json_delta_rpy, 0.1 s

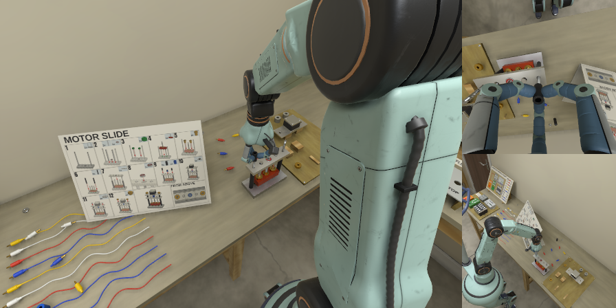R 380 -144 176, -1 0 -100, 63 77 -1, 10, tips 0 -14 132, 11 6 132, -10 6 132. Base. Camera 38 167 696, 56 -37 -74, -55 -84 0

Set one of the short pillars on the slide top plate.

{"arm": {"position": {"x": 0.0, "y": 0.0, "z": -9.7}, "grip": 0.00}}
